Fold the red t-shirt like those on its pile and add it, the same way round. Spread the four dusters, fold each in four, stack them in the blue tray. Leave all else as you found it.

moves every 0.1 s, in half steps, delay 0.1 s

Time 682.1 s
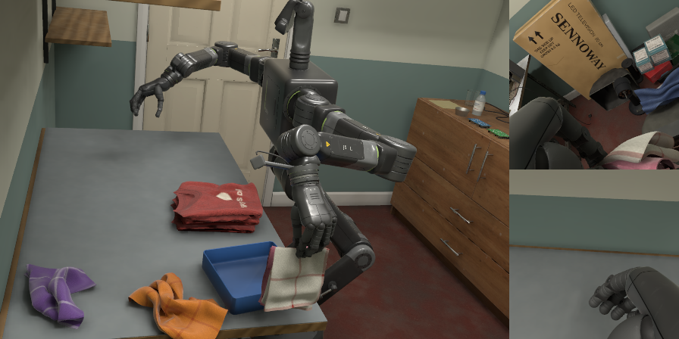C524 R426658696503582443400499494060t515509625i521584626m504585625r488585622l472587609e485619796 L545651485500600500456500590001t515466625i521451625m508451626r487452622l473451609e600616549

L499526502
L494516510
L489510519
L484504530
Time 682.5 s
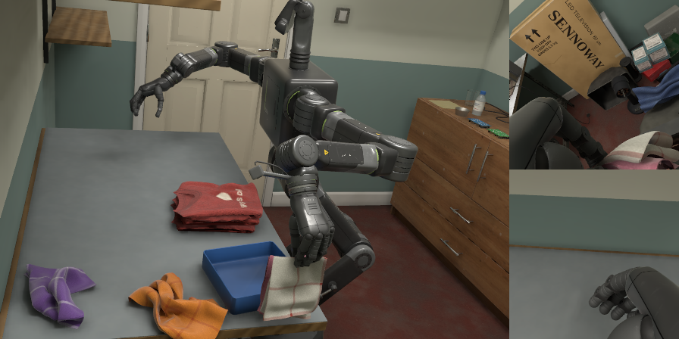C524 R426658696503582443400499494060t515509625i521584626m504585625r488585622l472587609e485619796 L545655485500600500457500590001t515466625i521451625m508451626r487452622l473451609e601616550

L479504539
L477504542
L478506541503500499500
L480508537
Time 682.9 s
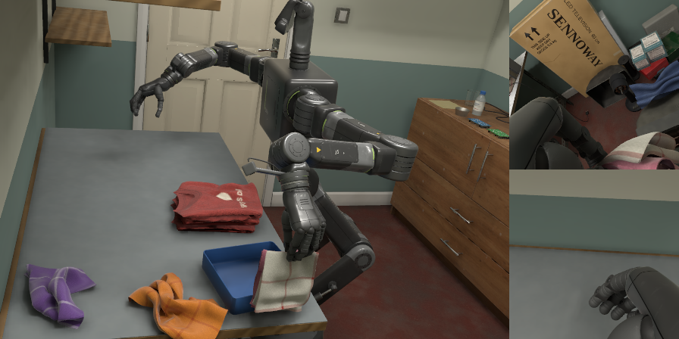C524 R426658696503582443400499494060t515509625i521584626m504585625r488585622l472587609e485619796 L541657494500600501457499590001t515466625i521451625m508451626r487452622l473451609e601616550

L481510535503500502500
L482512534503500502500
L482514534505500503500
L482516534
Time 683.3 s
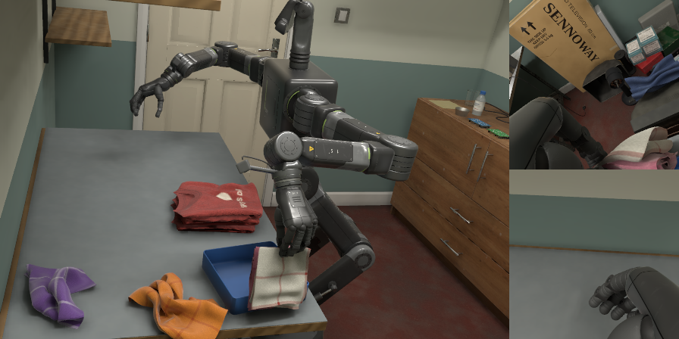C524 R426658696503582443400499494060t515509625i521584626m504585625r488585622l472587609e485619796 L537660501498600503457497590001t515466625i521451625m508451626r487452622l473451609e601616550

L483518532504500500500e495506497
L483518532506500501500e495506497
L482518531505500503500e495506497
L484520530505500503500
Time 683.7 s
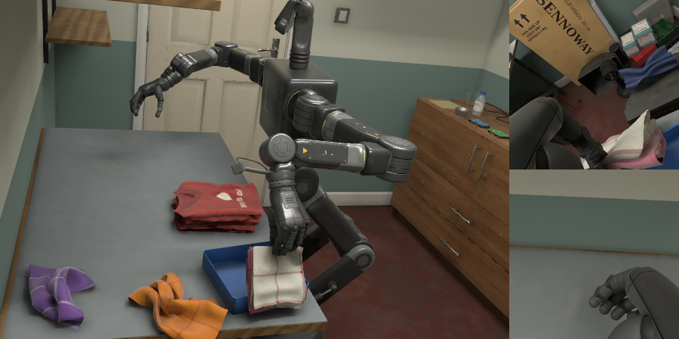C524 R426658696503582443400499494060t515509625i521584626m504585625r488585622l472587609e485619796 L534664507497600506457493590001t515466625i521451625m508451626r487452622l473451609e601617550

L484522530505500503500
L485524529506500501500
L484524528506500501500
L484524528505500503500
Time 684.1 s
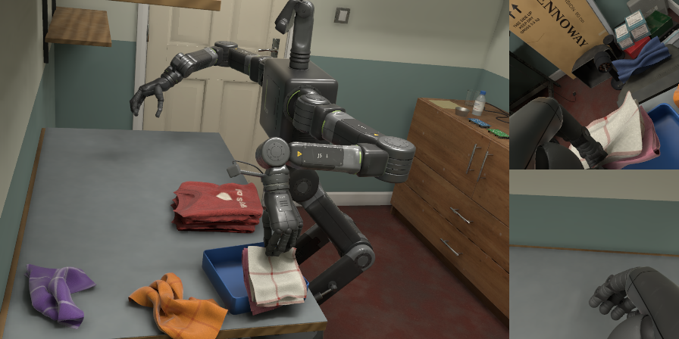C524 R426658696503582443400499494060t515509625i521584626m504585625r488585622l472587609e485619796 L532668512496599510457490590001t515466625i521451625m508451626r487452622l473451609e600617549

L486522527505500503500
L487522525505500503500
L487522525505500503500
L486522524
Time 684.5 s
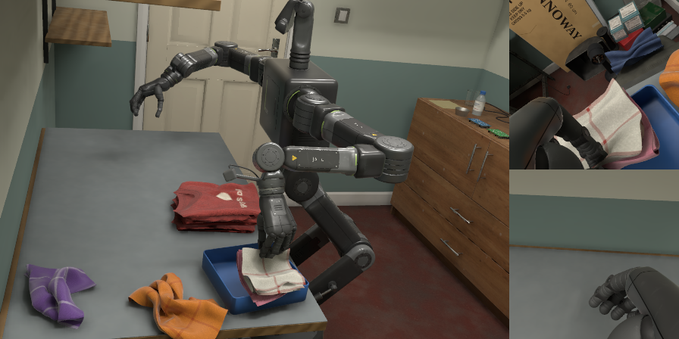C524 R426658696503582443400499494060t515509625i521584626m504585625r488585622l472587609e485619796 L529674518493599513457485589001t515466625i521451625m508451626r487452622l473451609e599617549

L486522524504500500500
L486522524506500501500
L487522525505500503500
L488520523505500503500
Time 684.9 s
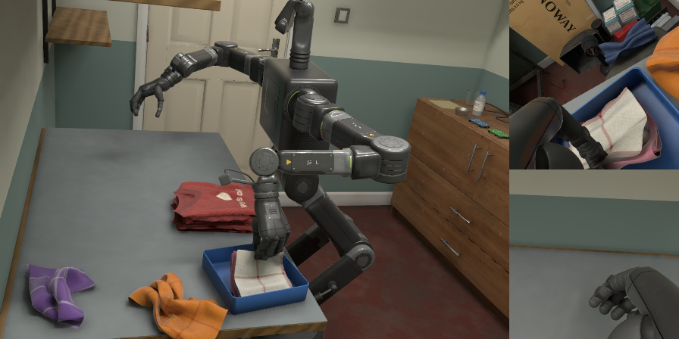C524 R426658696503582443400499494060t515509625i521584626m504585625r488585622l472587609e485619796 L527678523492598517457482589001t515466625i521451625m508451626r487452622l473451609e597616548

L488518523505500503500
L490516522505500503500
L490516522505500503500
L488516521
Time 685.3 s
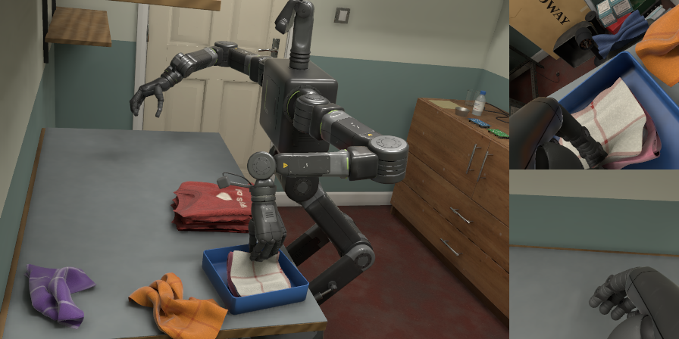C524 R426658696503582443400499494060t515509625i521584626m504585625r488585622l472587609e485618796 L525683528490597520458477588001t515466625i521451625m508451626r487452622l473451609e596616547

L488516521504500500500
L490514517504500500500
L490512517503500502500
L490510517503500502500
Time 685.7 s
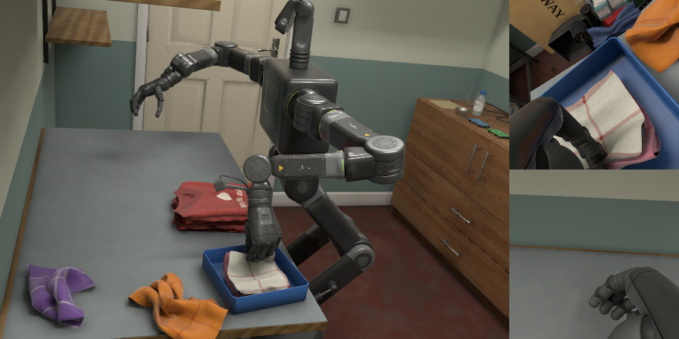C524 R426658696503582443400499494060t515509625i521584626m504585625r488585622l472587609e485619796 L523686532489597523458475587001t515466626i521451625m508451626r487452622l473451609e594616546

L493508517e495506497
Le498506499
hold
hold
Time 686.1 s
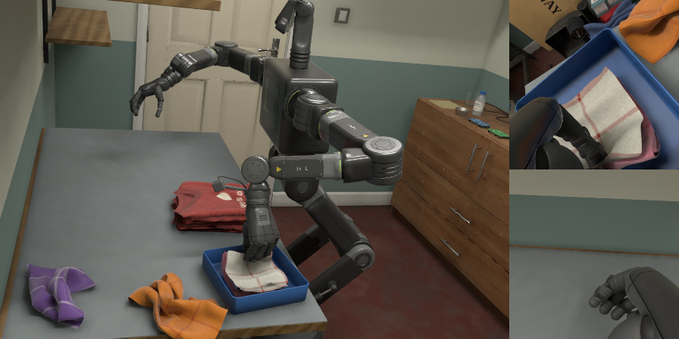C524 R426658696503582443400499494060t515509625i521584626m504585625r488585622l472587609e485618796 L522687534489596524458474587001t515466626i521451625m508451626r487452622l473451609e593617546

L497498501
hold
L497500501t504467486i498516493m497509495r500499500l500498500
L500504500t502481493i500501499m496499498r500493500l499495500
L500504500t501499498i500489500m496489499r500483501l499485500
Lt500505499i500485501m497485499r500488500l500483500
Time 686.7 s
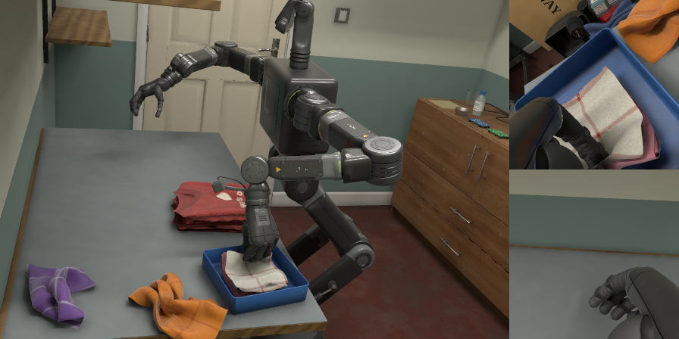C524 R426658696503582443400499494060t515509625i521584626m504585625r488585622l472587609e485618796 L522688534489596524458474587002t515466625i522450625m506448626r487448622l472448609e593617546

Lt500508499i499483499m499486499r501492499
Lt500508500i499489499m500492500r500496499
Lt500503500i500497499m500498500
Li500501500
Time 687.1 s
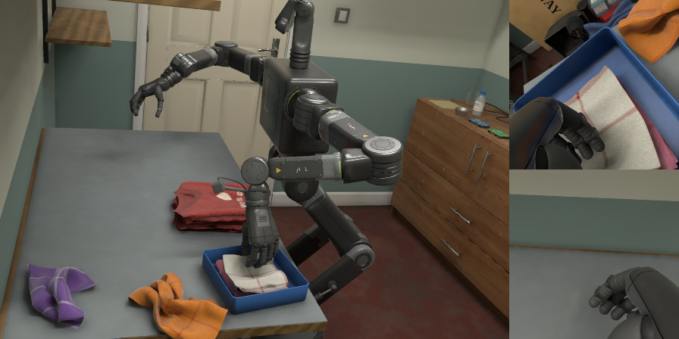C524 R426658696503582443400499494060t515509625i521584626m504585625r488585622l472587609e485618796 L522688534489596524458474587024t515472624i521433625m504434625r488436622l472433609e593617546

Lr500499500
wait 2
L497498501
L496498502
hold
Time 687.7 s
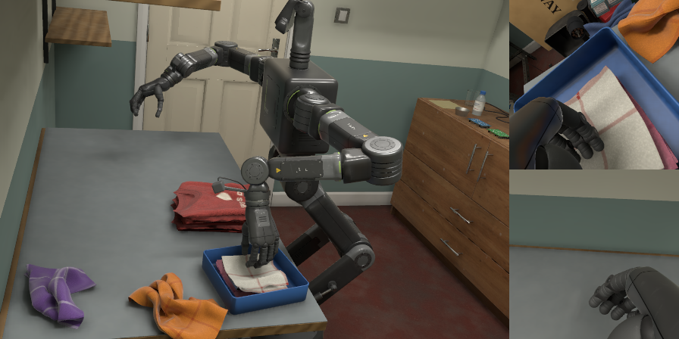C524 R426658696503582443400499494060t515509625i521584626m504585625r488585622l472587609e485618796 L521688534489596524458474587023t515472624i521434625m504434625r487434622l472432609e593617546

hold
hold
L500484500498500499500
L500468500496502500500
L500456500494502499500
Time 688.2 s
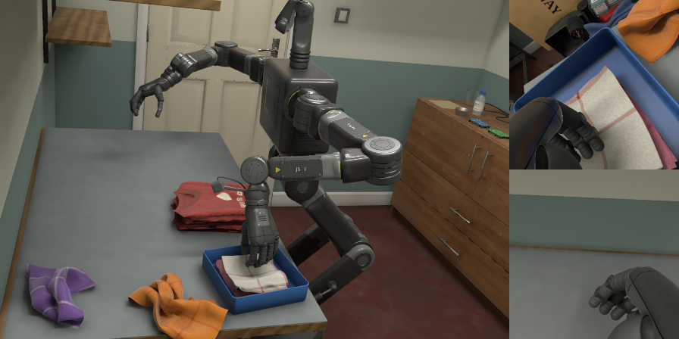C524 R426658696503582443400499494060t515509625i521584626m504585625r488585622l472587609e485618796 L521686534489597523458474587023t515472624i521434625m504434625r487434622l472432609e594617546

L498452499493504496500t500502500i500497500m500497500r500497500l500497500
L497450498493512496500
L493448496492518498500t500503500i500497500m500497500r500497500l500496500
L491450495492520498500t500504500i500496500m500496500r500496500l500496500
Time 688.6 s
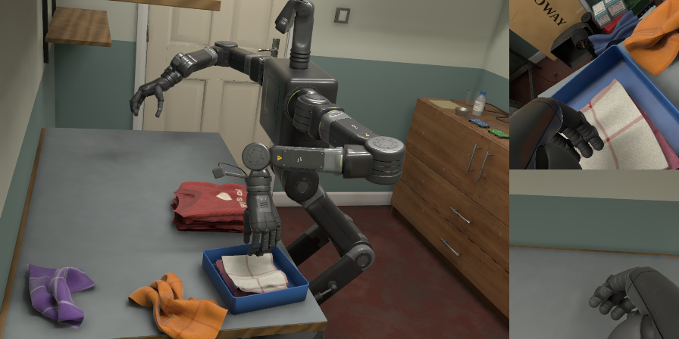C524 R426658696503582443400499494060t515509625i521584626m504585625r488585622l472587609e485618796 L521676533492598519463479591027t515474624i521432625m504432625r487432622l472430609e595617546

L490454497492520498500i500497500m500497500
L490462497493518496500t500505500i500495500m500495500r500495500l500495500e497508498
L491470495495514497500
L492482498497508498500
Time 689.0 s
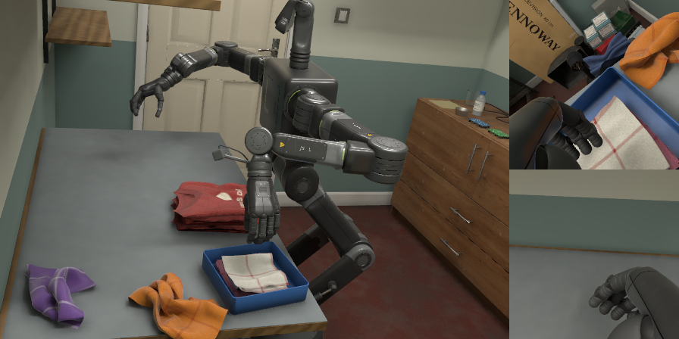C524 R426658696503582443400499494060t515509625i521584626m504585625r488585622l472587609e485618796 L520668532496599515475485596036t515478624i521427625m504427625r487427622l472425609e594618546

hold
hold
hold
L492494498497508501500t500506500i500495500m500495500r500495500l500495500
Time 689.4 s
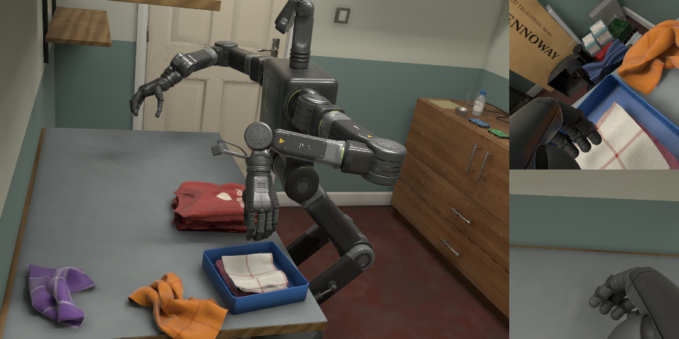C524 R426658696503582443400499494060t515509625i521584626m504585625r488585622l472587609e485618796 L519666532497599513477486596040t515480624i521426625m504426625r487425622l472423609e594618546

L486488496497518501500
L482484494496524500500
L479484492496528500500
L475482492493532500500
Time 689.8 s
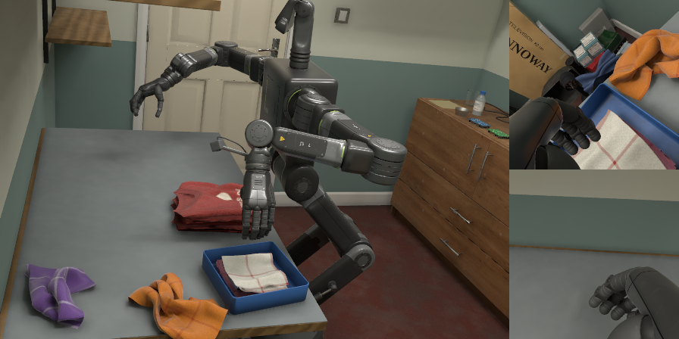C524 R426658696503582443400499494060t515509625i521584626m504585625r488585622l472587609e485618796 L516664530499599511492489599050t514486624i521421625m504421625r487421622l472419609e594617546

L475484492493534500500
L473486491493534500500
L471488490493536500500
L469490489493538500500
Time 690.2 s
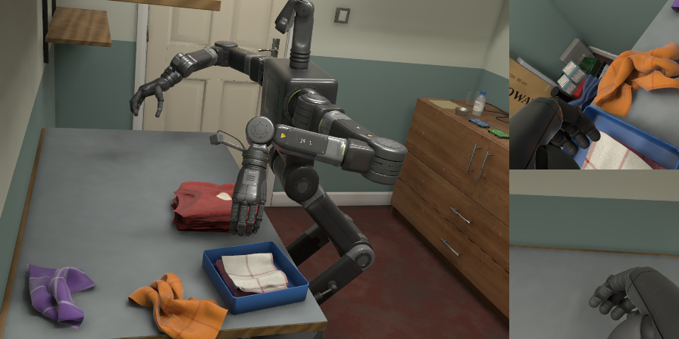C524 R426658696503582443400499494060t515509625i521584626m504585625r488585622l472587609e485618796 L511661528501600506516494598050t514486624i521421625m504421625r487421622l472418609e594617546

L470494487495538501500
L468496488496536502500
L468496488496536502500
L468496488496536502500e498508499
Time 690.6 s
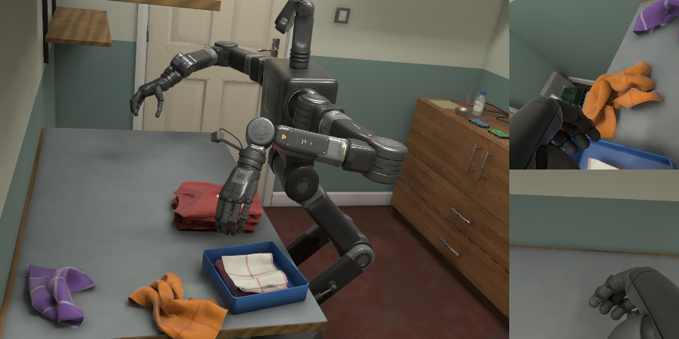C524 R426658696503582443400499494060t515509625i521584626m504585625r488585622l472587609e485618796 L505661526501600503542497591050t514486624i521421625m504421625r487421622l472418609e594617546

L469496489497536501500
L471498490499534502500
L474498489498530503500
L476498490498526503500
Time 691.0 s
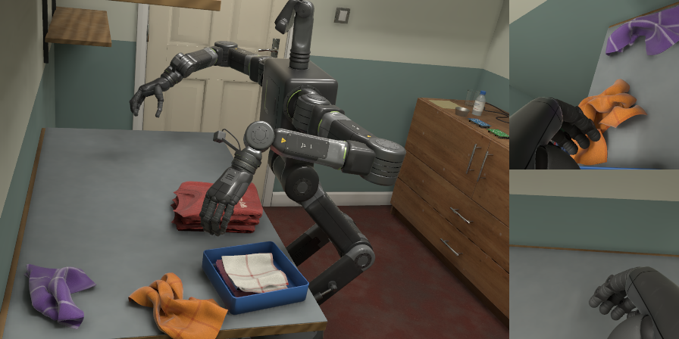C524 R426658696503582443400499494060t515509625i521584626m504585625r488585622l472587609e485618796 L500660523501600502560498580050t514486624i521421625m504421625r487421622l472418609e593618546

L479498492497522501500
L486498496
hold
hold
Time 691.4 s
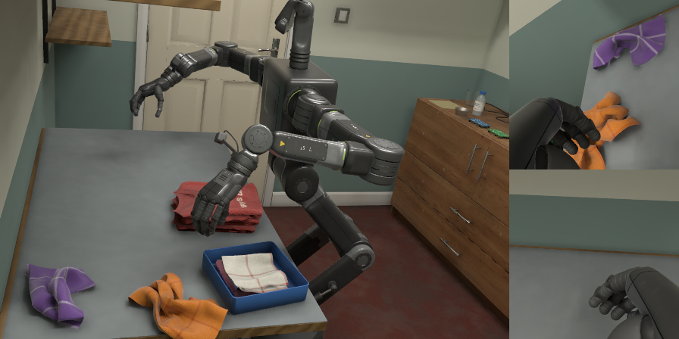C524 R426658696503582443400499494060t515509625i521584626m504585625r488585622l472587609e485618796 L496660522500600500570500572050t514486624i521421625m504421625r487421622l472418609e592617545

hold
L488504497499498502500t501496500i500503500m500503500r500503500l500502500
L476510490499494502500t501494500i500508500m500508500r500505500l500508500
L464516486499492502500i500505500m500505500r500505500l500509500
L463520485499490502500t500496500i500505500m500505500r500505500l500504500
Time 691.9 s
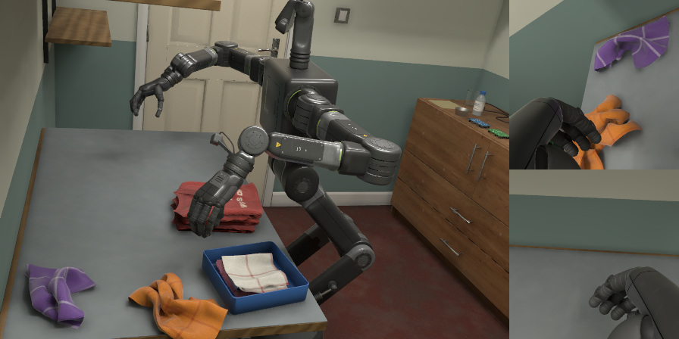C524 R426658696503582443400499494060t515509625i521584626m504585625r488585622l472587609e485618796 L493662521499600500568501574041t515482624i521426625m504426625r487424622l472423609e590617544

L461526484497488501500t500497500i500504500m500504500r500505500l500503500
L461528484496486502500t500497500
L463530485496486502500t500496500
L466534487496486502500t500494499i500503499
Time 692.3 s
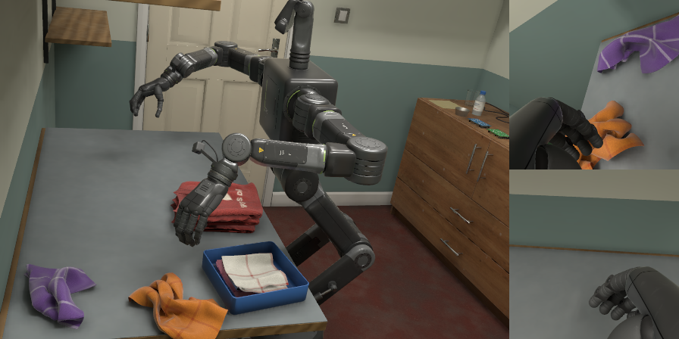C524 R426658696503582443400499494060t515509625i521584626m504585625r488585622l472587609e485618796 L484668517498600498560503580032t515478624i521431625m504430625r487430622l472428609e579616540

L469536489497488501500t500499500i500501500
L474538489499492502500t500497500i500502500m500501500
L478540490499494502500t500491498i500505499m500503499
L482538492497494501500t500501500i500499500m500500501
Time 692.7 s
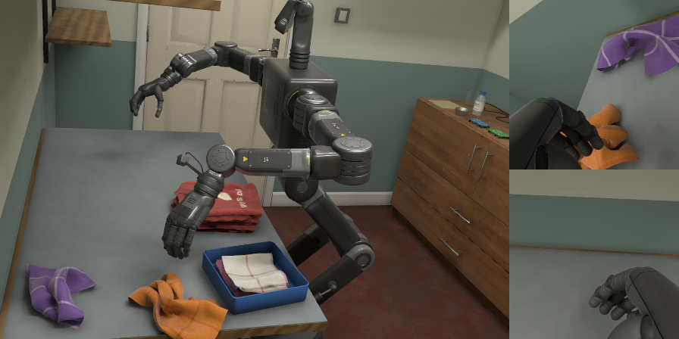C524 R426658696503582443400499494060t515509625i521584626m504585625r488585622l472587609e485618796 L479676514497600497555504584025t515473624i521433625m504432625r487430622l472428609e572617539

L485536494497494501500m500499501
L489530496
L495518497499498502500m500499500
hold
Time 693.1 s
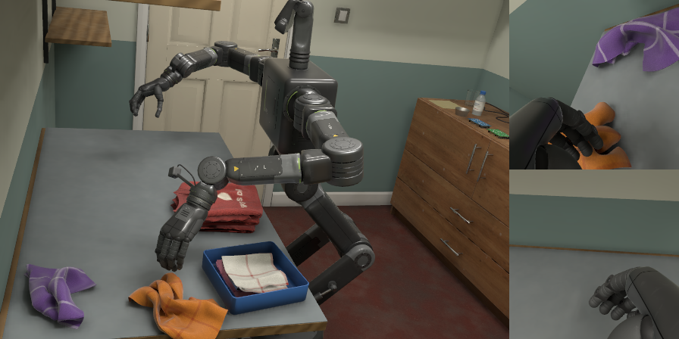C524 R426658696503582443400500494060t515509625i521584626m504585625r488585622l472587609e485618796 L476683513497600496552505585030t515475624i521431625m504431626r487430622l472428609e568618538

hold
hold
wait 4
L500504500
L499512497501500498500
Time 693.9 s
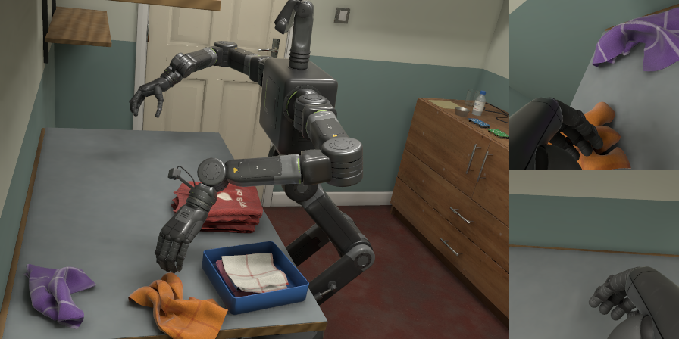C524 R426658696503582443400500494060t515509625i521584626m504585625r488585622l472587609e485618796 L476683513497600496552506585030t515476624i521431625m504430626r487430622l472428609e568618538

L499520495
L499522495503500499500
L498524496503500499500
L499524497
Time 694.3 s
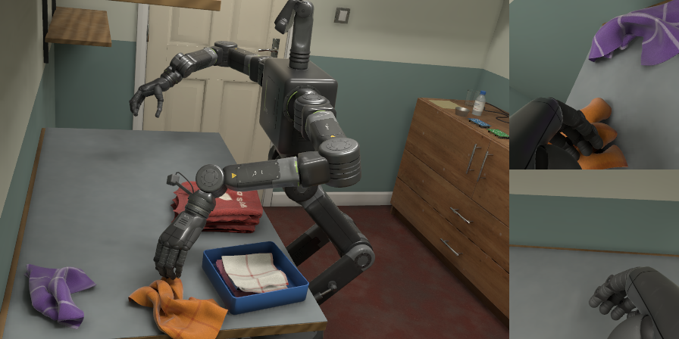C524 R426658696503582443400500494060t515509625i521584626m504585625r488585622l472587609e485618796 L476688511498600497552503585030t515476624i521431625m504430626r487430622l472428609e567618538

L500524500501500498500
L500524500
L500522500
L500518500
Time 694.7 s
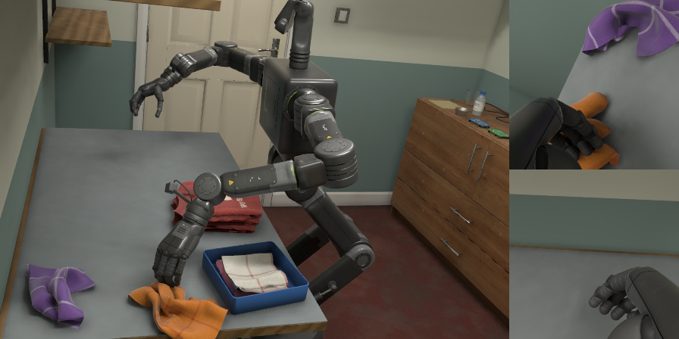C524 R426658696503582443400500494060t515509625i521584626m504585625r488585622l472587609e485618796 L476693511499600498552502585030t515476624i521431625m504430626r487430622l472428609e565619538

hold
L501502503
hold
hold
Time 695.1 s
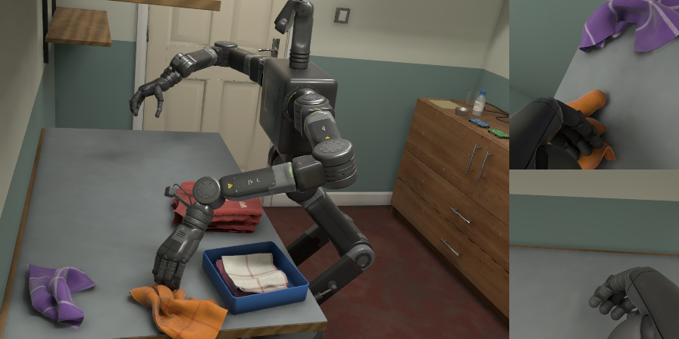C524 R426658696503582443400500494060t515509625i521584626m504585625r488585622l472587609e485618796 L476695511499600498552503585030t515476624i521431625m504430626r487430622l472428609e564620538

L500498500
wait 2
L499502502
L499504502
L500504500
L502504501
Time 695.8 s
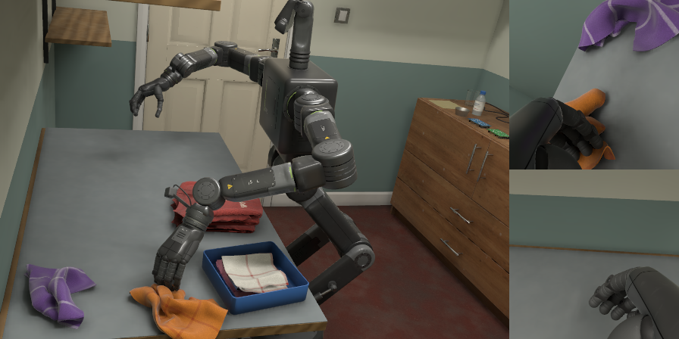C524 R426658696503582443400500494060t515509625i521584626m504585625r488585622l472587609e485618796 L476695511499600498552503585030t515476624i521431625m504431626r487430622l472428609e564620538

L502506501
hold
hold
hold
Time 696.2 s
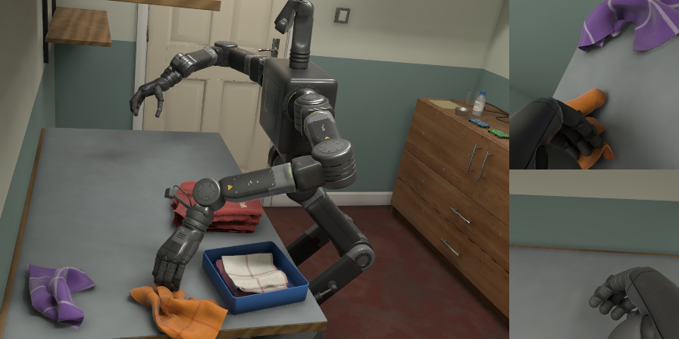C524 R426658696503582443400499494060t515509625i521584626m504585625r488585622l472587609e485618796 L476695511498600497552503585030t515476624i521431625m504431625r487430622l472428609e564620538

Lt500499500m500501500r500501500l500501500
Lt500497500i500501500r500506500l500506500
Lt500499500m500502500r500502500l500502500
Lt500498500m500501500r500504500l500504500
Lt500492498i500504499m500502499r500503500
Lt499500500i500500501m500500501r500501500l500501500
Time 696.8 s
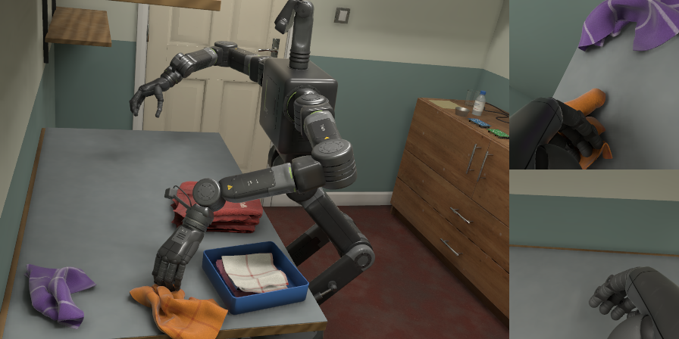C524 R426658696503582443400500494060t515509625i521584626m504585625r488585622l472587609e485618796 L476696511498600497552503585027t515473624i521432625m504432625r487434622l472432609e564620538

L502504501t500494499i500503500m500502500r500502500l501502500
Lt500504501i500500501m500500501r500497500l501497500
Lt500499500i500502499r500502500l500502500
Lt501494499i500505499m500502500r500502500l500503500
L501506503t500502501i500501500m500500501r500502500l500502500
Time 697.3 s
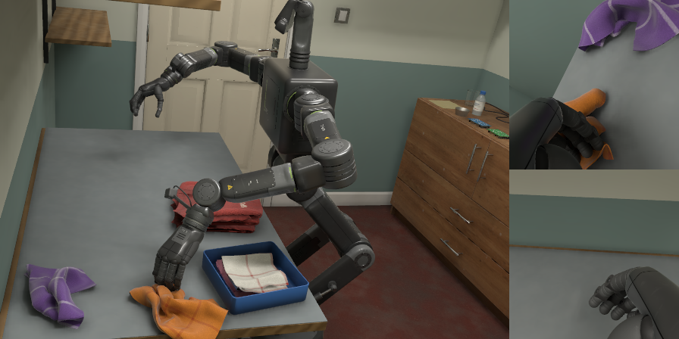C524 R426658696503582443400499494060t515509625i521584626m504585625r488585622l472587609e485618796 L476696511498600497552503585021t515469623i521434625m504433625r487436622l472434610e564620538

Lt500499500i500502500m500501500r500502500l500502500
Lt499503501i500501500r500499500l500498500
Lt500497500r500502500l500501500
L502504501t501491498i500505499m500502500
Lt500501500i500501500m500501500r500498500l500499500
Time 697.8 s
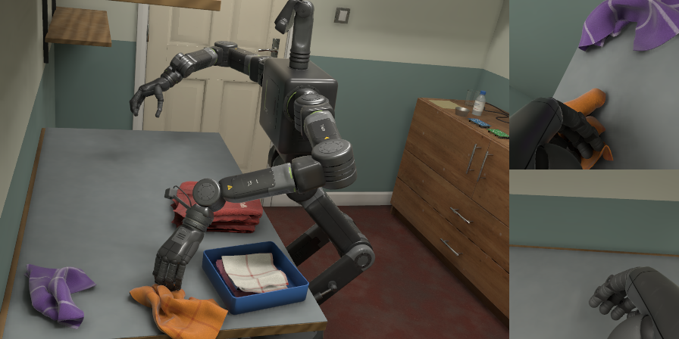C524 R426658696503582443400499494060t515509625i521584626m504585625r488585622l472587609e485618796 L476696511498600497552503585019t515468624i521434625m504434625r487438622l472435610e564620538

Lt500499500i500501500m500500501r500501500l500501500
Lt500496499i500504499m500501500l500502500
L501506503t500503501i500500501m500500501r500501500l500501500
Lt500497499i500503499m500501500r500502500l500502500
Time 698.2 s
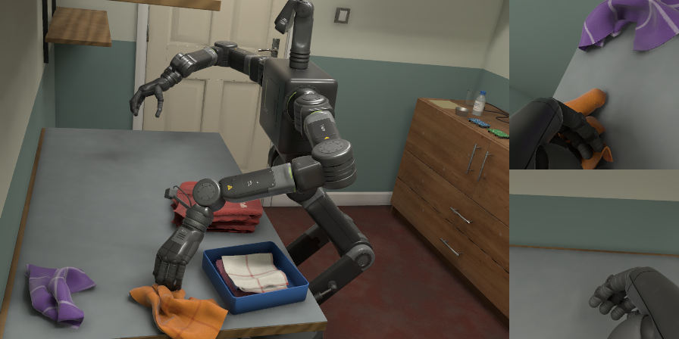C524 R426658696503582443400499494060t515509625i521584626m504585625r488585622l472587609e485618796 L476696511498600497552503585015t516466623i521436625m504436625r487439622l472437610e564620538

L501504503t499503501i500501500r501500500l500500499
Lm500499501r500502500l500502500
Lt500496499i500504499m500501500l500501500
Lt501488496i500508498m500503499
Lt500501501i500501501m500501501r500499500l500498500
Lt500503501i500499500m500499500r500500499l501500500
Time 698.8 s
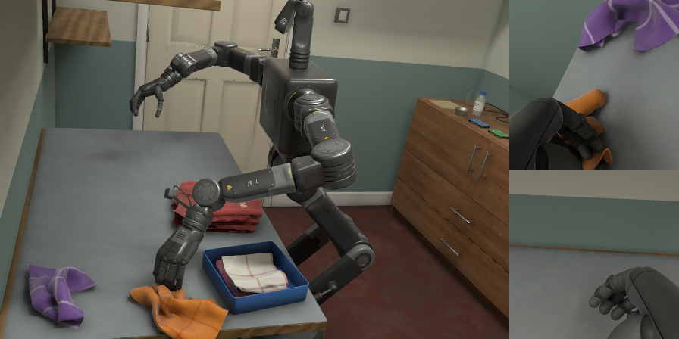C524 R426658696503582443400500494060t515509625i521584626m504585625r488585622l472587609e485618796 L476696511498600497552503585006t516459622i521439624m504437624r487440622l472438609e564620538

Lt500499500i500502499m500501500r500501500l500501500
Lt501487496i500507498m500504499r500502500l500503500
L502504501t501490497i500506499m500503500
Lt499503502i500501501m500502501r500504500l500505500
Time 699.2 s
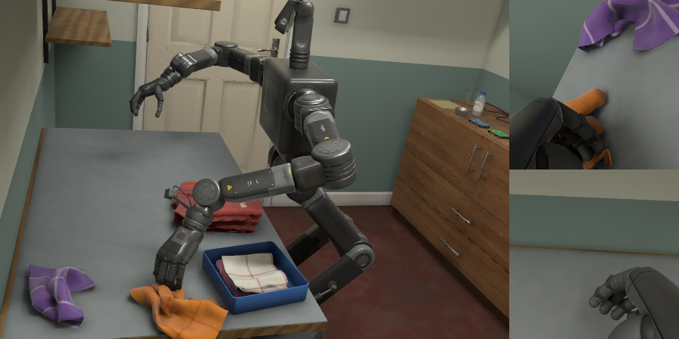C524 R426658696503582443400499494060t515509625i521584626m504585625r488585622l472587609e485618796 L476696511498600497552503585005t516459622i521439624m504438624r487441622l472439609e564620538

Lt499506503i500497501m500502501r500505500l500505500
L502506504t499504503m500503501r500505500l500506500
Lt500499501m500504500r500505500l500506500
L502506501t500497500m500505500r500505500l500506500
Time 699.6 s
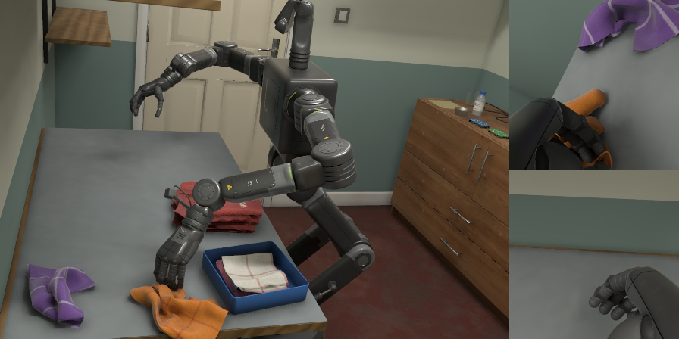C524 R426658696503582443400499494060t515509625i521584626m504585625r488585622l472587609e485618796 L476696511498600497552503585006t515461624i521440625m504440625r487446622l472445609e564620538

Lt500495500m500505500r500505500
L502504501t500495500m501500500r500504500
Lt500494500
hold
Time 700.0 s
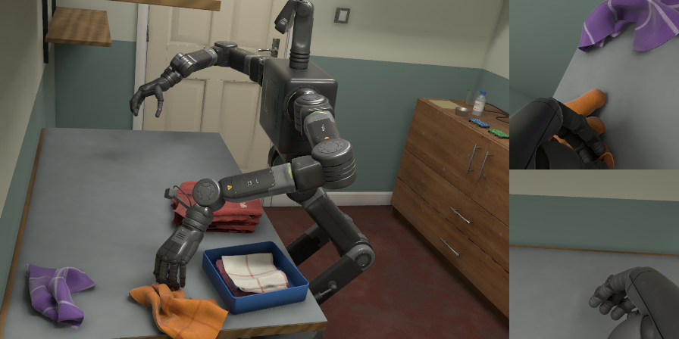C524 R426658696503582443400499494060t515509625i521584626m504585625r488585622l472587609e485618796 L476696511498600497552503585003t515458625i521439625m504441626r487452622l472450609e564620538

L502506501t501493497i500502499m500504499r500494500l500493500
Lt502485494i500508498m500508498r500495500l500495500
Lt503480491i499510497m500509497
Lt502482493m500508498
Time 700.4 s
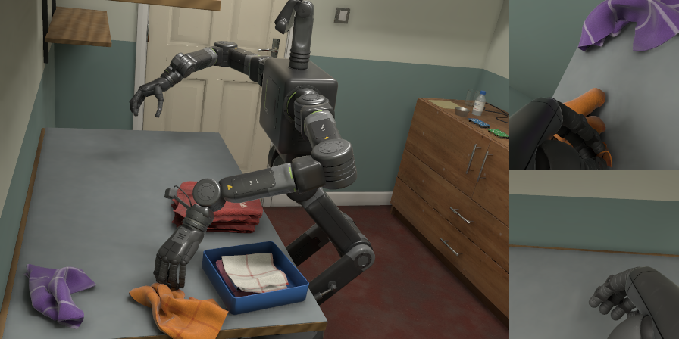C524 R426658696503582443400499494060t515509625i521584626m504585625r488585622l472587609e485618796 L476696511498600497552503585000t515454624i521441624m504442625r487448622l472446609e564620538

L502504504t502483493
hold
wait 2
L502500501
L503500502
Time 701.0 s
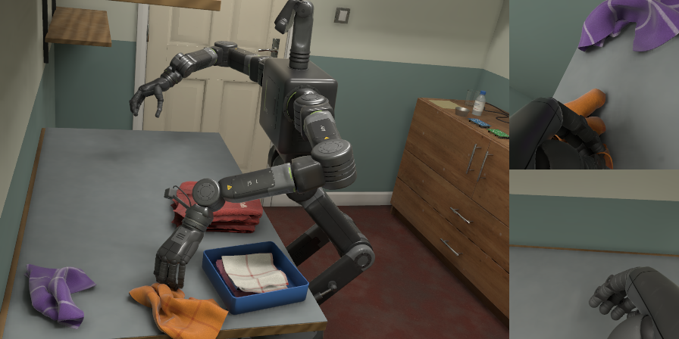C524 R426658696503582443400500494060t515509625i521584626m504585625r488585622l472587609e485618796 L476696511498600497552503585000t514453624i521441624m504442625r487448622l472446609e564620538

L503498502
L503496502
L502490501
L499484502
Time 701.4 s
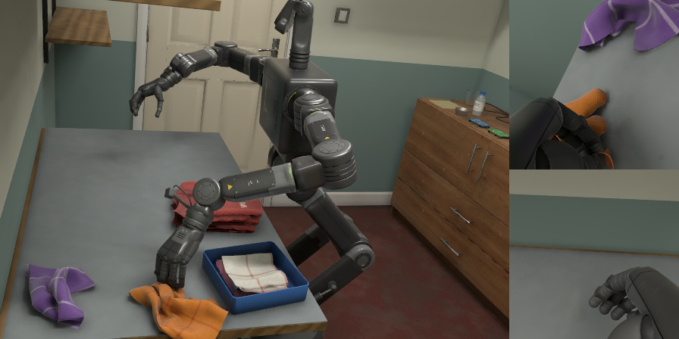C524 R426658696503582443400500494060t515509625i521584626m504585625r488585622l472587609e485618796 L476695511499600498552503585000t514453624i520441624m504443626r487448622l472446609e564620538

L499480502
L498478503
L490472506499502502500
L481468509499504502500
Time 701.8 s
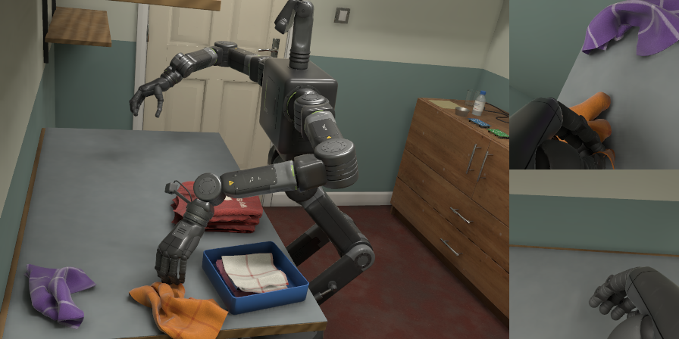C524 R426658696503582443400499494060t515509625i521584626m504585625r488585622l472587609e485618796 L475691511498600498552503585000t514452624i520441624m504443626r487448622l472446609e565619538

L475466511497506501500
L473464514497506501500
L471462518497508501500
L470460519497508501500
